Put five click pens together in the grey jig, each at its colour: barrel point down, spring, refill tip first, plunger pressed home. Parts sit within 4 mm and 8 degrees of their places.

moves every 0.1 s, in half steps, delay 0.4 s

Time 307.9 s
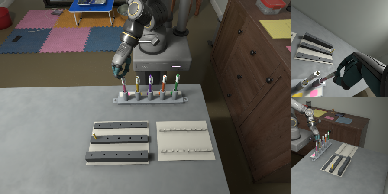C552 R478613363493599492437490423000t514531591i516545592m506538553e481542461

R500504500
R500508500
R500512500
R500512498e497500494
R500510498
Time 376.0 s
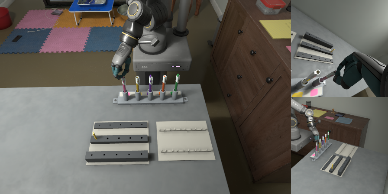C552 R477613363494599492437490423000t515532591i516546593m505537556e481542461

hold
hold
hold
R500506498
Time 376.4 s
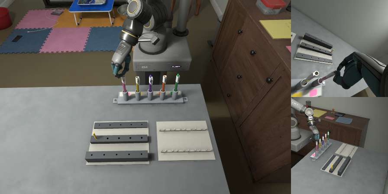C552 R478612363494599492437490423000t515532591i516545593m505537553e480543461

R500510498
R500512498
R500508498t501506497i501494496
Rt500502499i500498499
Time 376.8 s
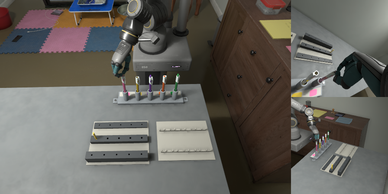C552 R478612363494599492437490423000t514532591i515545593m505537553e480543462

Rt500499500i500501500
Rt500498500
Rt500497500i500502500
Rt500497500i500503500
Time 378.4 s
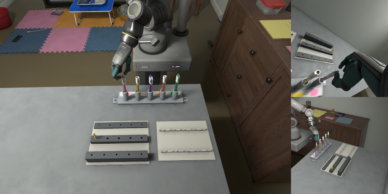C552 R478613363494599492437490423007t514525591i515554592m505536561e481542461

R469506440500510500500
R475510455500506500500
R478514459500504500500e556486441
R478512459498504500500e556492441
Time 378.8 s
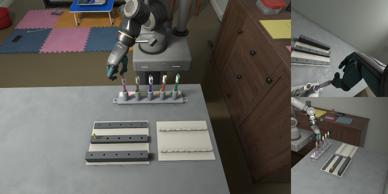C552 R474609357494600493433490426007t514526590i515554592m505536562e483540455

R478508459498504502500e527500450
R478508459e482508460
R478516461498502500500
R478522463500502500500
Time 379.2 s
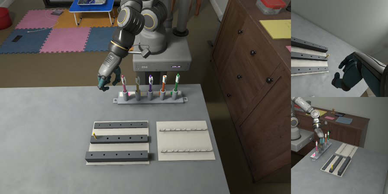C552 R469611347494600494429491430007t514526590i515554592m505536562e494536442

R478524463500502500500
R472528448500504500500
R461540427
R458552419
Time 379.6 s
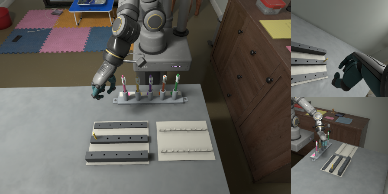C552 R465613340493600493428490431007t514526590i515554592m505536562e493537434

R458560423500502502500
R469560442
R480558462e468550458
R489542481498502500500e474534478
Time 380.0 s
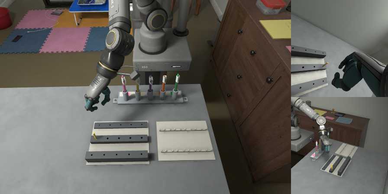C552 R460618331493600493427491433007t514526590i515554592m505536562e480543426

R495522493
hold
R500500498
hold
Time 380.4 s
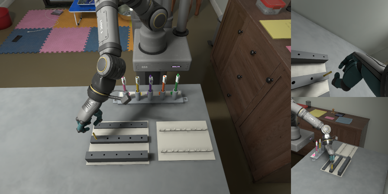C552 R454629319493600494426491433007t514526590i515554592m505536562e472554414

hold
hold
hold
hold
hold
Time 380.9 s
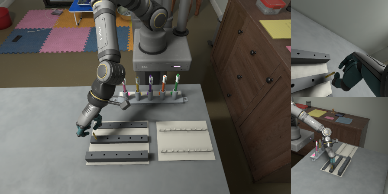C552 R454632318493600493426490434007t514526590i515554592m505536562e470557413

R500498502
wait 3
R501514496
R501526494
R501530494
R500526498
R500516500
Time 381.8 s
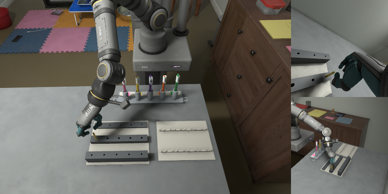C552 R454632319493600493426490434007t514526590i515554592m505536562e470556413

R500510500e492510499
hold
hold
hold
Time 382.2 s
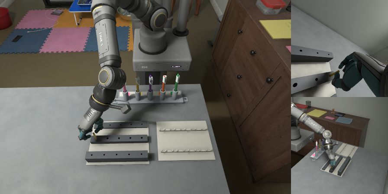C552 R454637318493600493426490434007t514526590i515554592m505536562e469559411

Rt500502500i500497499
Rt501504500i501494499
Ri501495500
Rt500503500i500495500
Rt500502500i501495500
Rt500502500i501495500
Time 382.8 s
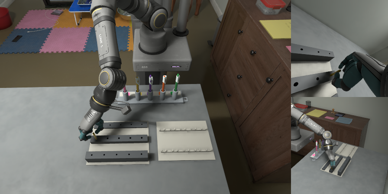C552 R454638318493600493426490434007t514526590i515553592m505536562e468560411

Rt500503500i501495499
Rt500500499i500499499
Rm500500498
hold
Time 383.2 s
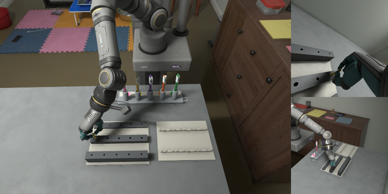C552 R454638318493600493426490434000t515529590i515547592m505536562e468560411

Rt500502499i500498499m500500497
hold
Rm500500498
hold
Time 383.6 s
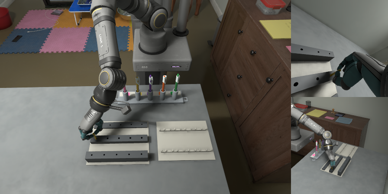C552 R454638318493600493426490434000t515529590i516546592m505536562e468560411

R500496500
R500482500
R500464500
R500448500
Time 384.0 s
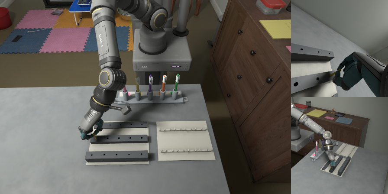C552 R454638318493600493426490434000t515530590i516545591m505536559e468560411

R503438504
R510434515500498500500
R524434529
R542434550500496500500
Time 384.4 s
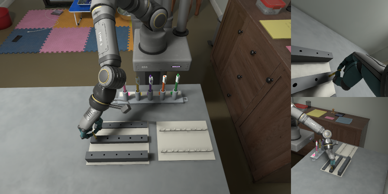C552 R454635318493600493426490434000t515530590i516545591m505536558e468559412

R555436569500496500500
R562436580500496500500
R567436583502496500500
R564442579502496500500e585446584
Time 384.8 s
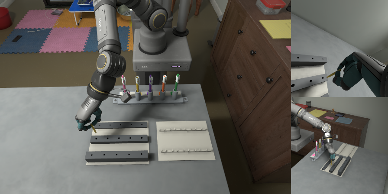C552 R456624320493599493426490433000t515530590i516545591m505536558e470553417

R562450576504494499500e554468581
R560454574e500494583
R562446578502494498500
R565446583500492498500
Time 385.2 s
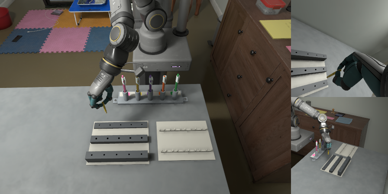C552 R466611333493599492428489431000t515530590i516545591m505536558e481542431

R566458587500488500500
R558482574500488500500
R542506554500490500500e465526540
R527516532
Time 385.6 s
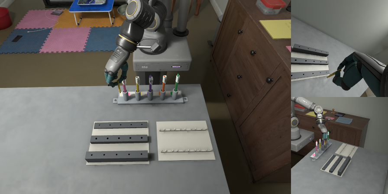C552 R478603347493600493430490429000t515530590i516545591m505536558e485539446

R512512514502496500500
hold
R500502500
hold
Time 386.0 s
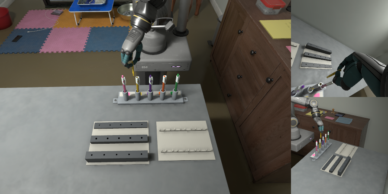C552 R488598361493599492435489424000t515530590i516545591m505536558e476544458

hold
hold
hold
hold
R499500496
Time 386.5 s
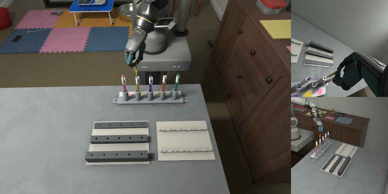C552 R490600363494600493437490423000t515530590i516545591m505536558e475545459

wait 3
R502506500498500500500
R504514501496500503500
R504516501
R502514500
R498512498
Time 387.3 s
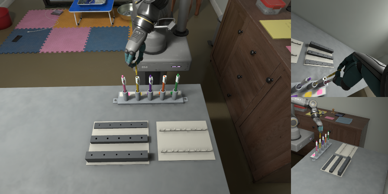C552 R490600363494600493437490423000t515530590i516545591m505536558e475545459

R493510497
R495510497
R498510498
R500512498
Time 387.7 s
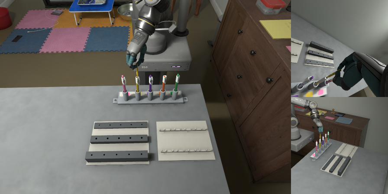C552 R491603363492599491437488423000t515530590i516545591m505536558e476544459

R500514500
R500512500
hold
hold
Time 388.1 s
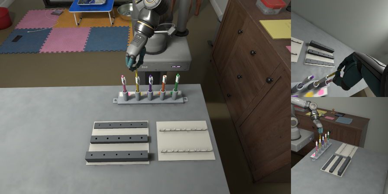C552 R490604363492599491437488423000t515530590i516545591m505536558e476544459

hold
R500516498
R498534500
R498542502e505494491
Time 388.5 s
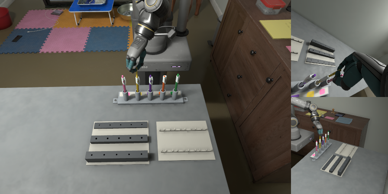C552 R490607363492599491437488423000t515530590i516545591m505536558e477544458

R499536504
R500526502
R500516500
R500510498
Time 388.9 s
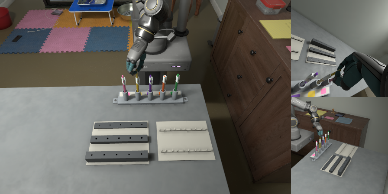C552 R490610363492599491437488423000t515530590i516545591m505536558e478543458

R500508498
hold
hold
hold
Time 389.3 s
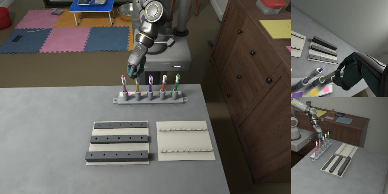C552 R490615364492599491437488423000t515530590i516545591m505536558e479542456

hold
Ri500499500
Rt500499500i500499500
Ri500501500
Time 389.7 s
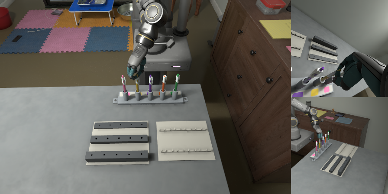C552 R490615363492599491437488423000t515530590i516545591m505536558e479542456

Rt500498500i500502500
Rt500497500i500503500
Rt500496500i499504500
Rt500496500i499505500
Rt500499500
Ri499504500m500500502
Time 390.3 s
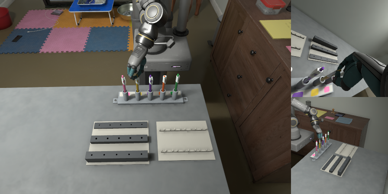C552 R490615364492599491437488423000t514529590i516546591m505536558e479542456

Rt500501501i500502500
Rt500500501
Rm500500502
R497496496m500500502
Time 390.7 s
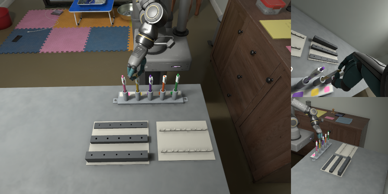C552 R490616364492599491437488423006t514525590i515551591m505536558e479542456

R497492494502500498500
R499488494503500495500
R499490496
R500492498
R500494498
hold
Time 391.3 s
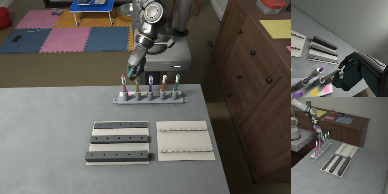C552 R490615363493599491437488423006t514526591i515553591m505536562e479542456

hold
hold
R498504500
R496506501
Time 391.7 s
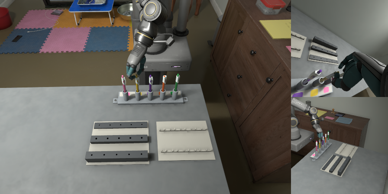C552 R490613363494600492437490423006t514526591i515553591m505536562e478542456

hold
R498500500
R500496500
R500494500
R500496498
